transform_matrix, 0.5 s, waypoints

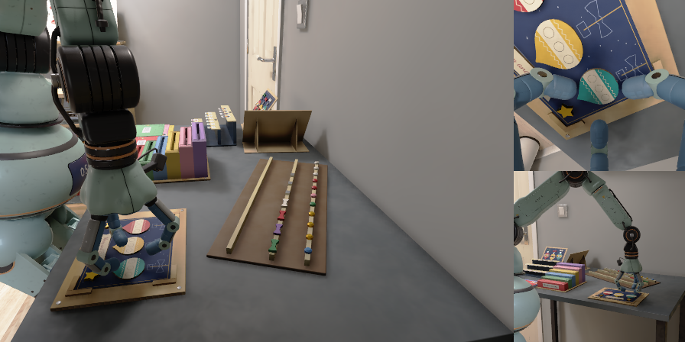R 244 -443 32, 0 0 -100, 49 -87 0, 46, tips 0 -31 133, 27 15 133, -27 16 132. Base. Camera 349 -848 336, 18 90 -40, 98 -19 2
matrix: 0.870 0.492 -0.004 0.244 0.492 -0.870 0.001 -0.443 -0.003 -0.003 -1.000 0.032; gripper: 0.046; thumb: 0.000 -0.031 0.133; index: 0.027 0.015 0.133; middle: -0.027 0.016 0.132
base: 0.000 0.000 0.000

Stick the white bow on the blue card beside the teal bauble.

matrix: 0.968 0.251 -0.004 0.318 0.250 -0.968 -0.002 -0.406 -0.005 0.001 -1.000 0.073; thumb: 0.000 -0.030 0.132; middle: -0.026 0.015 0.133
